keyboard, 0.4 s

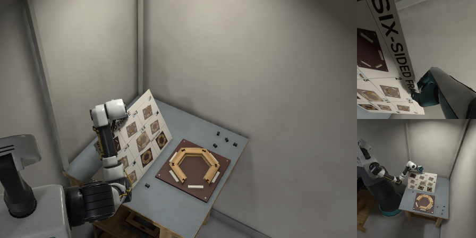R -158 1132 1152, 51 68 52, -84 27 47, 0, tips 15 39 124, 17 51 126, 7 43 73, -10 40 65, -21 39 59. Base. Camera 1390, 5 70 71, 100 -7 0

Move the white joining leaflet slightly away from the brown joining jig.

> d47 r27 s25 q1 thumb 1 8 -6 index 2 -7 -5 middle 0 0 -2 ring 0 0 -2 little 1 1 -2
